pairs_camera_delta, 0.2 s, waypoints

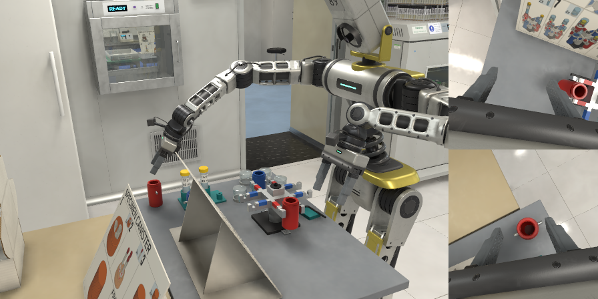R -244 58 1442, -51 82 25, -13 -36 93, 70. L 266 109 1045, -34 92 16, -44 -31 84, 80. Base. Camera 722, -3 -93 -36

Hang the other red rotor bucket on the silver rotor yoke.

R: position x=-8 y=+7 z=+3 rotation rx=-0.1 ry=+0.0 rz=+0.3 | L: position x=+0 y=+0 z=+0 | base forward=+0 left=+0 turn_left=+0.0
